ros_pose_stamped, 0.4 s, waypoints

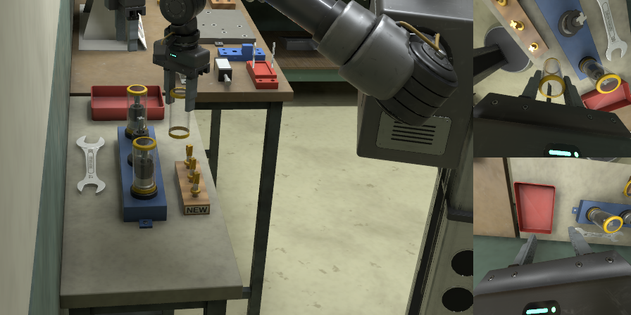R 650 -187 198, 0 0 -100, -60 80 0, 62. L 490 -19 145, -1 0 -100, 88 -47 0, 42. Base. Camera 210 1352 786, 10 -87 -48, -99 -15 7
right_pose: {position: {x: 0.6496, y: -0.1875, z: 0.1981}, orientation: {x: 0.314, y: -0.949, z: 0.000, w: 0.002}}
right_gripper: {position: 0.0619}
left_pose: {position: {x: 0.4895, y: -0.0192, z: 0.1453}, orientation: {x: -0.858, y: -0.514, z: 0.002, w: 0.001}}
left_gripper: {position: 0.0418}
base: {forward: 0.0000, left: 0.0000, turn_left: 0.000}

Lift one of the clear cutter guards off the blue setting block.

right_pose: {position: {x: 0.6495, y: -0.1875, z: 0.1981}, orientation: {x: 0.314, y: -0.949, z: 0.000, w: 0.002}}
left_pose: {position: {x: 0.4739, y: -0.0395, z: 0.0860}, orientation: {x: -0.858, y: -0.514, z: 0.003, w: -0.001}}
left_gripper: {position: 0.0321}
